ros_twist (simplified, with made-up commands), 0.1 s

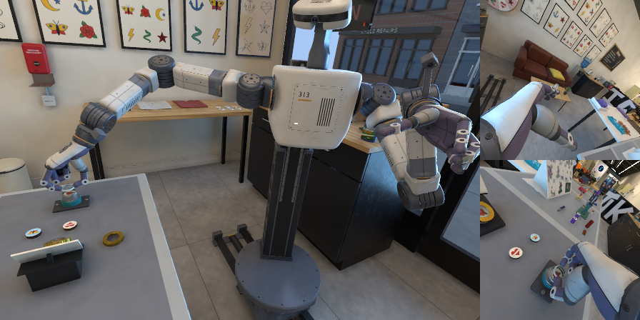R 388 -723 52, 11 4 -99, 63 -78 4, 14, tips 17 27 106, 17 67 108, 6 45 63, -10 43 56, -22 42 51. L 560 68 328, 52 -80 -29, -84 -53 -4, 96, tips 15 12 123, 21 -106 124, 4 -106 125, -13 -107 122, -28 -104 102. Base. Camera 969 -234 449, -91 -1 -41, -4 100 7

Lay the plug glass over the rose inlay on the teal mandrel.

right_twist: {linear: {x: 0.002, y: -0.001, z: -0.034}, angular: {x: 0.00, y: 0.00, z: 0.00}}
right_gripper: {position: 0.000}
right_thumb: {thumb_x: 0.000, thumb_y: 0.000, thumb_z: 0.000}
right_index: {index_x: 0.000, index_y: 0.000, index_z: 0.000}
right_middle: {middle_x: 0.000, middle_y: 0.000, middle_z: 0.000}
right_ring: {ring_x: 0.000, ring_y: 0.000, ring_z: 0.000}
right_little: {little_x: 0.000, little_y: 0.000, little_z: 0.000}
left_twist: {linear: {x: 0.000, y: 0.000, z: 0.000}, angular: {x: 0.00, y: 0.00, z: 0.00}}
left_gripper: {position: 0.096}
left_thumb: {thumb_x: 0.000, thumb_y: 0.000, thumb_z: 0.000}
left_index: {index_x: 0.000, index_y: 0.000, index_z: 0.000}
left_middle: {middle_x: 0.000, middle_y: 0.000, middle_z: 0.000}
left_ring: {ring_x: 0.000, ring_y: 0.000, ring_z: 0.000}
left_little: {little_x: 0.000, little_y: 0.000, little_z: 0.000}
cmd_vel: {linear: {x: 0.000, y: 0.000}, angular: {z: 0.00}}
